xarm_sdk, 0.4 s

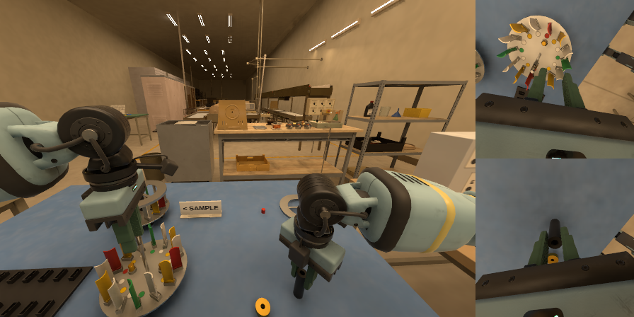R 462 -159 60, 0 0 -100, -83 -56 0, 22. L 470 187 183, -1 -1 -100, -98 -20 1, 28. Base. Camera 228 -4 434, 94 -4 -35, -5 -100 0
right.set_servo_cartesian([461.8, -159.2, 60.2, -179.9, -0.1, -56.0])
right.set_gripper_position(166)
left.set_servo_cartesian([470.0, 187.2, 182.5, 179.5, -0.3, -78.5])
left.set_gripper_position(219)
base.move(0.0, 0.0, 0.0)

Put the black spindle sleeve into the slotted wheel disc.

right.set_servo_cartesian([462.0, -180.1, 92.9, -179.9, 0.0, -56.0])
right.set_gripper_position(3)
left.set_servo_cartesian([458.7, 91.7, 140.4, 179.9, -0.5, -42.5])
left.set_gripper_position(371)
